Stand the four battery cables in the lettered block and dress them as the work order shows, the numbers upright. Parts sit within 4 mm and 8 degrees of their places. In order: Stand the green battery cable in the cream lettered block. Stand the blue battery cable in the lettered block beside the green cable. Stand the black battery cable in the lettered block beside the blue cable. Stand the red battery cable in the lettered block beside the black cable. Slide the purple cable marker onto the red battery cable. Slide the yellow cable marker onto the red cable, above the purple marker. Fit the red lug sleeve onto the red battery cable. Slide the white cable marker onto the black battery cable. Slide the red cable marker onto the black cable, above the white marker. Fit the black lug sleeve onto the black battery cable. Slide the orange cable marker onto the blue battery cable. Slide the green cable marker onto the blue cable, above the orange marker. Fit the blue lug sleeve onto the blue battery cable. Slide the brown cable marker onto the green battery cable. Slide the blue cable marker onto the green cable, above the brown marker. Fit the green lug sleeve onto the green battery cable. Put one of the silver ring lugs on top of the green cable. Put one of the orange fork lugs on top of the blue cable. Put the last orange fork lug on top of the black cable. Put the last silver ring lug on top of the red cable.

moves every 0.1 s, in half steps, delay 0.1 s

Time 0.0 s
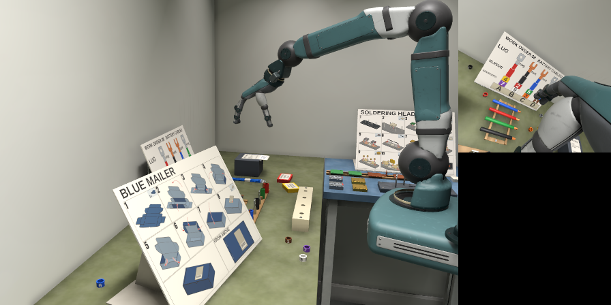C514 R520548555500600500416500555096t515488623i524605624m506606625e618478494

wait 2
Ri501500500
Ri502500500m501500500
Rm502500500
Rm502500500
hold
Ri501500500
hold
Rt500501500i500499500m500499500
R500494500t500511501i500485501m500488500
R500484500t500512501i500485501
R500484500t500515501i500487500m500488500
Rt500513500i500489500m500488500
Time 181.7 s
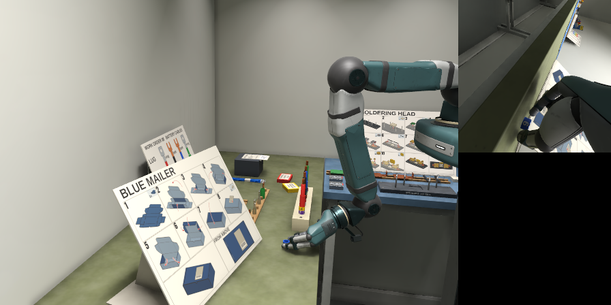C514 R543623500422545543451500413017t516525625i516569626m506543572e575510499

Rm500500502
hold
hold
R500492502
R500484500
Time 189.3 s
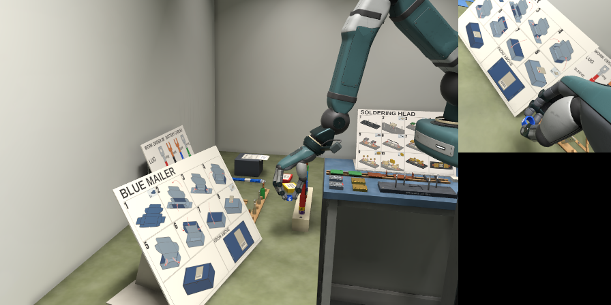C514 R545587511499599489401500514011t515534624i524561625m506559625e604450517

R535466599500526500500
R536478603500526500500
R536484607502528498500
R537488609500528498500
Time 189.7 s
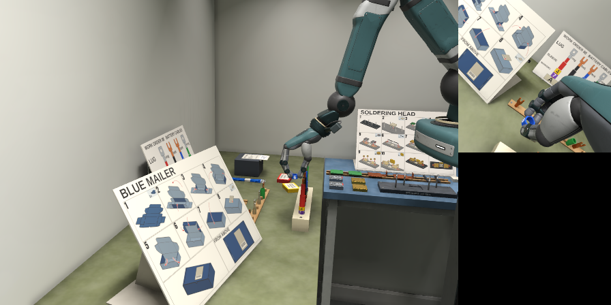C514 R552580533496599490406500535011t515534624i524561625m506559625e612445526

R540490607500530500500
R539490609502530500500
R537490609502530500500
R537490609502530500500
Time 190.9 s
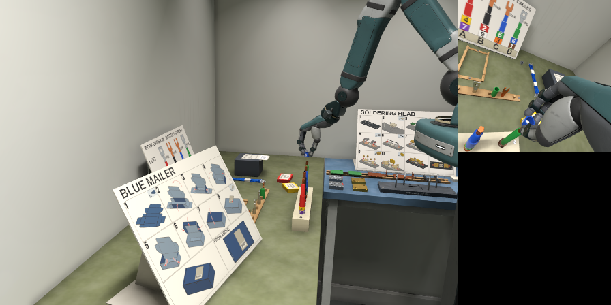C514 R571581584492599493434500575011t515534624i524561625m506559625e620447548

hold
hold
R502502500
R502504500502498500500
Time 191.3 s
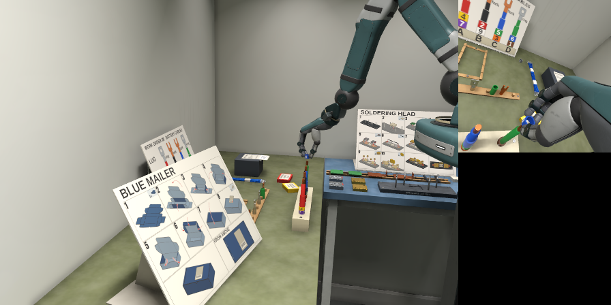C514 R571582585492599493435500576011t515534624i524561625m506559625e620447549

R502508500504498500500
R500510500504498500500
R500510500504498500500
R500508500
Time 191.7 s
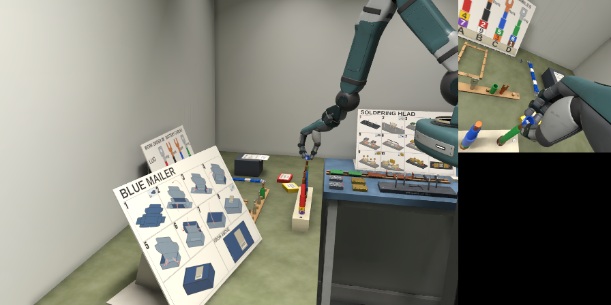C514 R571583585492600495433498574011t515534624i524561625m506559625e619449550

R500510500502500500500
R500510500
R500510500
R500506500500500500500
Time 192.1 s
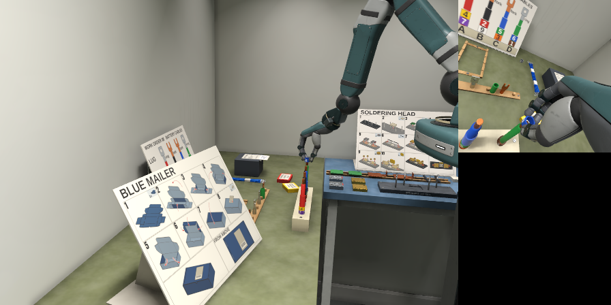C514 R571585585491600496433497574011t515534624i524561625m506559625e617450551

hold
hold
R500516500
R500534500
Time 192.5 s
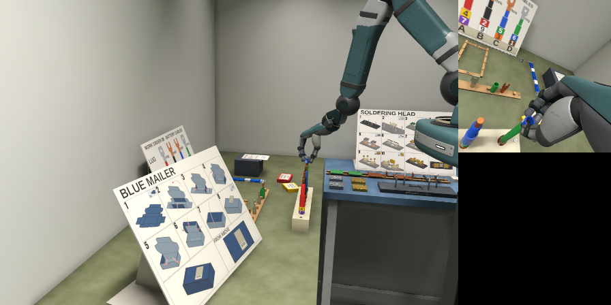C514 R571587585491600496433497574011t515534624i524561625m506559625e616451552

R500552500
R500564500
R500570500
R500568500t500507498m500496499
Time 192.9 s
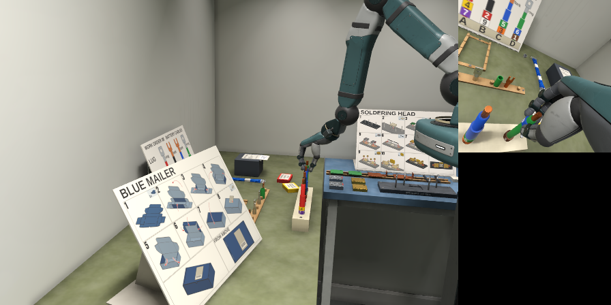C514 R571598585491600496433497574011t515534624i524561625m506559625e609461559

R500554500t500502500i500499500m500499500
R502538500t500499500i500501500m500501500
R500520500t500497500i500503500m500503500
Rt500495500i500505500m500505500
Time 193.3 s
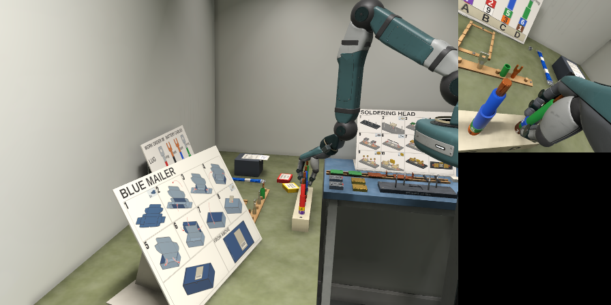C514 R571608585491600496433497574014t515532625i524562625m506561625e604469562

Rt500492500i500508500m500508500
Rt500494500i500505500
hold
hold
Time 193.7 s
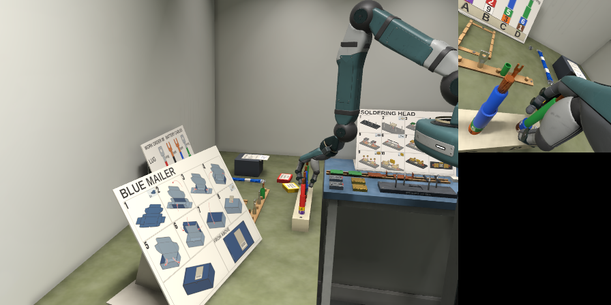C514 R571608585491600496433497574028t515526625i524568625m506568625e604469562

R502482500
R502458500
R500430500
R500408498
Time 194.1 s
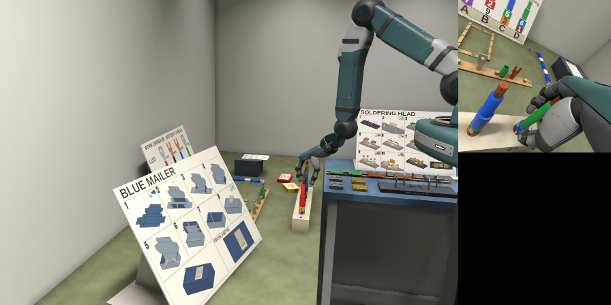C514 R571602585491600496433497574028t515525625i524568625m506568625e609462559

R498396498
R497400496500498500500
R486438486500494500500
R471484476498492500500
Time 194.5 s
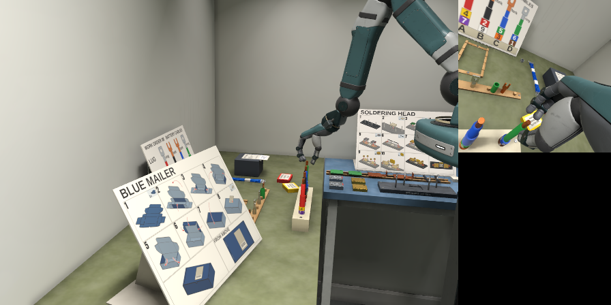C514 R570581584491600496432497573028t515525625i524568625m506568625e620447548

R452526480498490498500
R439548491498490498500
R425554503498492500500
R414550514498492500500
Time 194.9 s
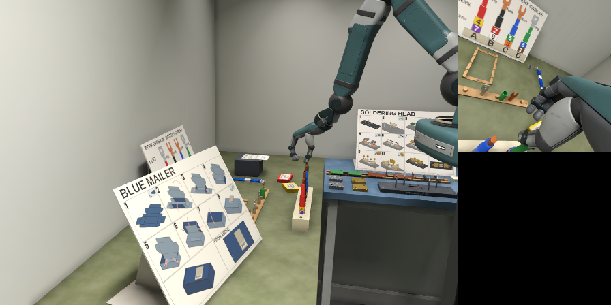C514 R558589582492600494427499568028t515525625i524568625m506568625e610455550

R405544521
R404542527498494500500
R412548526
R427554523
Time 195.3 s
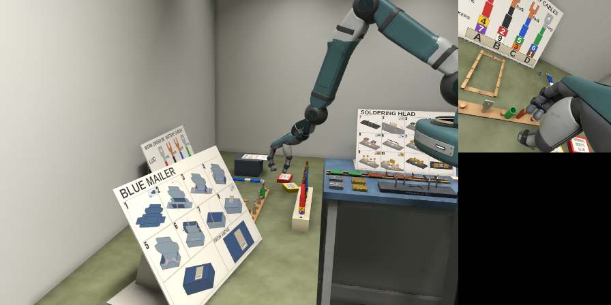C514 R541597586494600492424500565028t515525625i524568625m506568625e599468554

R452552514500498502500
R477544507
R494524503
hold
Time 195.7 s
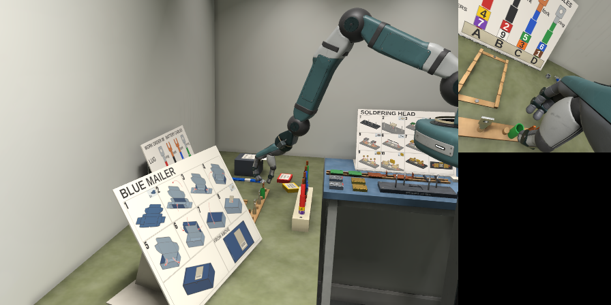C514 R532608589493599492424500564028t515525625i524568625m506568625e594477556

hold
hold
R500514500
R500526500
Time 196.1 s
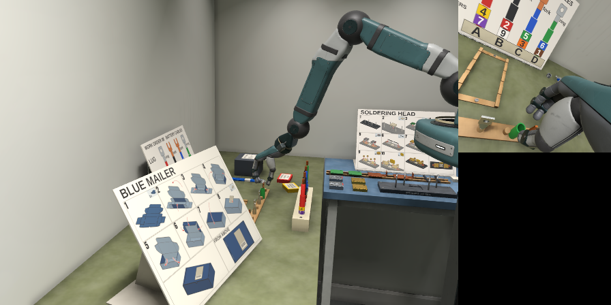C514 R532610589493599492424500565028t515525625i524568625m506568625e594478556

R500536500
R500538500t500506500i500495500m500495500
R500536498
R500528500t500506500i500495500m500495500
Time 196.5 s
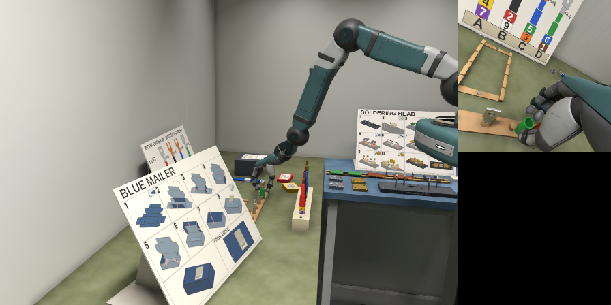C514 R532617589493599492424500564020t515530625i524564625m506564625e591484558

R500516500t500505500i500495500m500495500
R502506500t500505500i500495500m500495500
Rt500505500i500495500m501495500
Rt500501500i500494500m500495500
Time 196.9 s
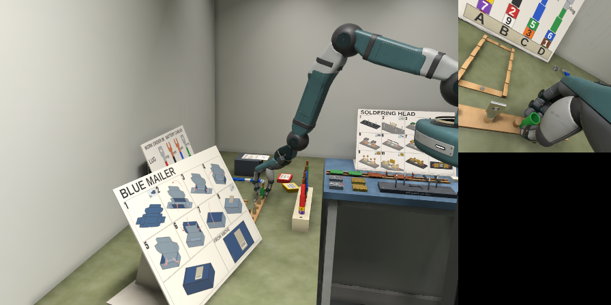C514 R532618589493599492424500565012t515533625i524560626m506560626e591486558

Rt500504499i500498499m500499499
Rt501509497i499497498m500497498
Rt501514495i499497498m500497497
Rm500495498
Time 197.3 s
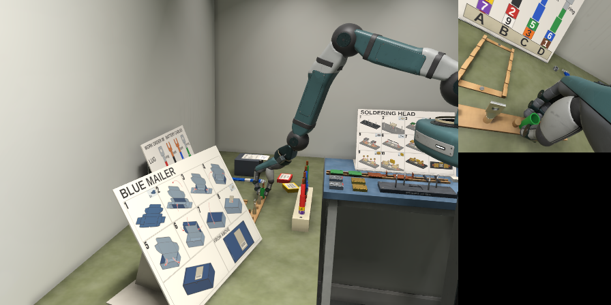C514 R532618589493599492424500565010t515535624i524560625m506560625e591486558

R500496500t501511497i499494499
R500478500i499493498m499494498
R500456500
R502426500
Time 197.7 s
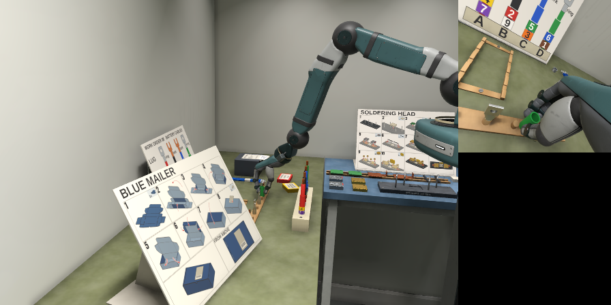C514 R532612589493599492424500565009t515535624i524559625m506559625e592482557

R506406499
R520396498500502500500
R539400497500504500500
R561412493500506500500
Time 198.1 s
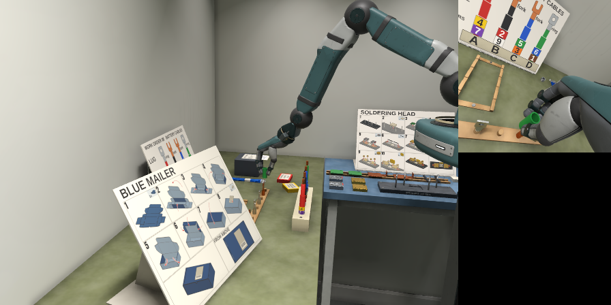C514 R536593588492599492425499566009t515535624i525559625m506559625e601465553

R580428491498508498500
R594444491498510498500
R600456492500510498500
R602464492500512500500
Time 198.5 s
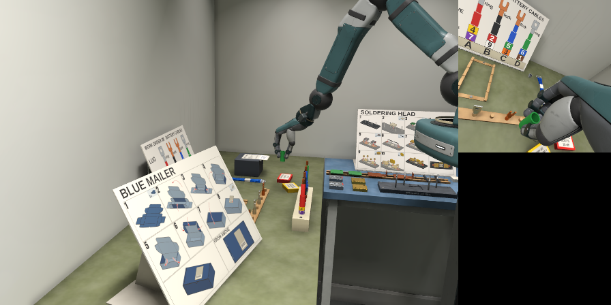C514 R555580586492599493429499570009t515535624i525559625m506559625e614451548

R596472491500512500500
R573494495498510498500
R545512497498506498500
R520514500
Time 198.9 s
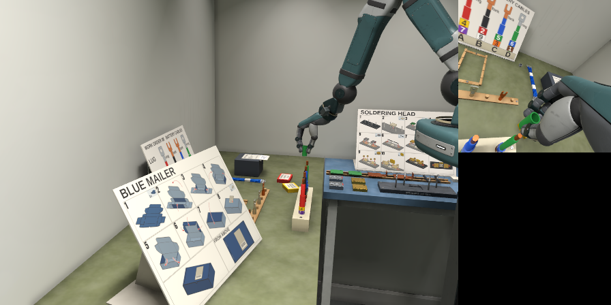C514 R570578585492599493434500575009t515535624i525559625m506559625e622445547

hold
hold
hold
hold
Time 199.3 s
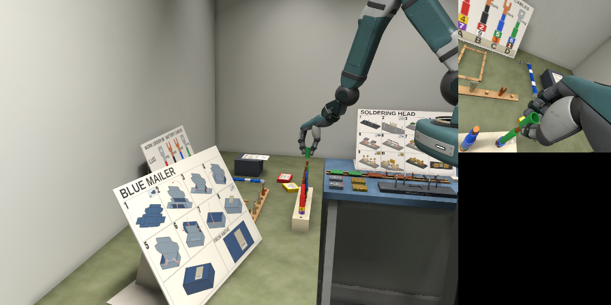C514 R571579585492599493434500576009t515535624i525559625m506559625e622445547

R500500502500500500500
R500500502
hold
R500502502
hold
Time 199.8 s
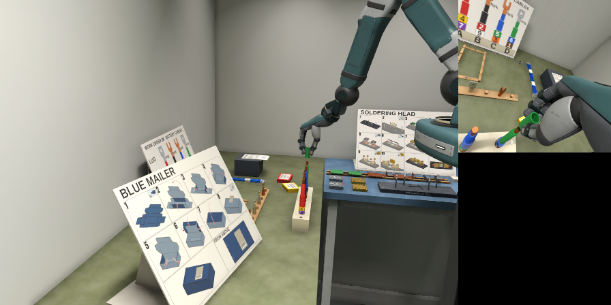C514 R571579585492599493434500576009t515535624i525559625m506559625e622446547

R500500500
hold
R500502498
R500506498502498500500
R500508498504496500500
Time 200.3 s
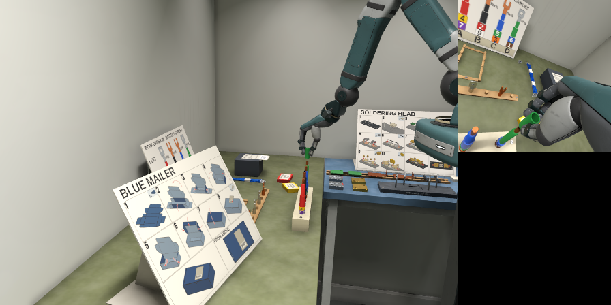C514 R571580585492600494434499575009t515535624i525559625m506559625e622446548

R500508498504496500500
R500508498504496500500
R500510498
R500510498t502511496m501496498
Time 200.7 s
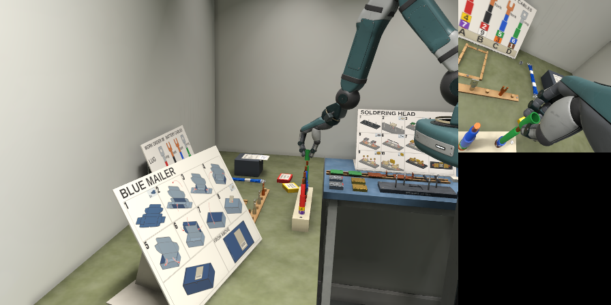C514 R571582585492600496432498573009t515535624i525559625m506559625e620447549

R500510500
R500508500
hold
hold
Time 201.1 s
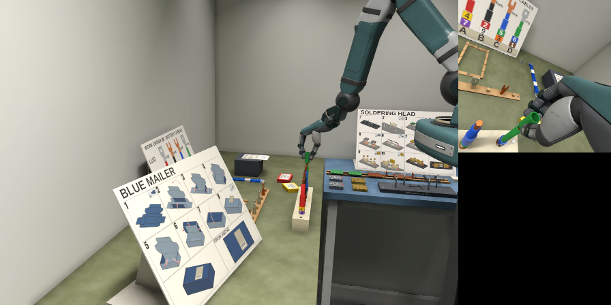C514 R571583585492600496432498573009t515535624i525559625m507559625e619448550

hold
Rt502511497i498493497
hold
hold
R500500498
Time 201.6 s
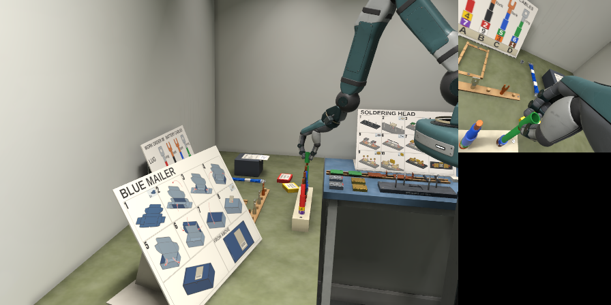C514 R571583585492600496432498573009t516535624i524559625m507559625e619448550

hold
hold
hold
R500514500
R500530500
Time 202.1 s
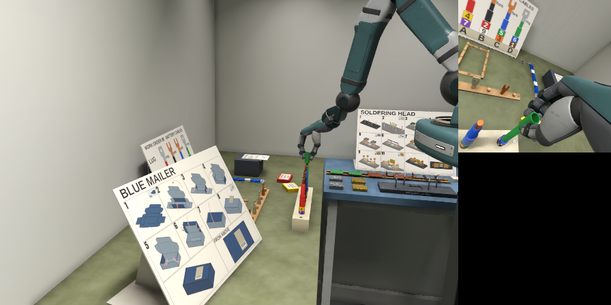C514 R571584584492600496432498573009t516535624i524559625m507559625e618449550

R500548500
R500560500
R502564500
R500562500t501509498i498495499m500497499
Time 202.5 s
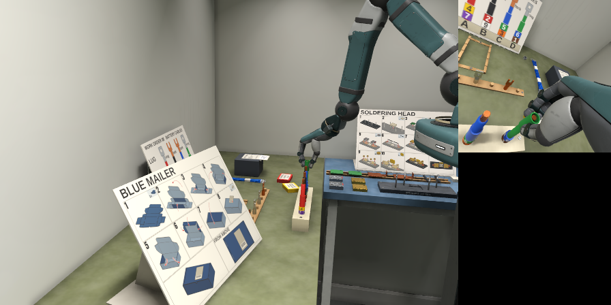C514 R571596584492600496432498573009t516535624i524559625m507559625e611458556

R500550500t500503500i499498500m500499500
R500536500t500499500i500501500m500501500
R502518500t500497500i501503500m500503500
Rt500495499i501505499m500505499
